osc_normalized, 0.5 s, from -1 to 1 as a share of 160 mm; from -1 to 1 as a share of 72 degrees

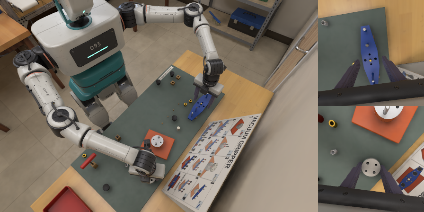R 631 -141 25, 0 0 -100, 77 64 0, 57. L 538 306 57, 0 0 -100, 99 17 0, 70. Base. Camera 774 -196 863, -39 33 -86, 67 74 -2

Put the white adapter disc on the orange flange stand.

[-0.035, 0.060, 0.288, 0.000, -0.002, -0.055, 0.26, 0.000, 0.000, 0.000, 0.000, 0.000, 0.000, -0.10, 0.000, 0.000, 0.000]
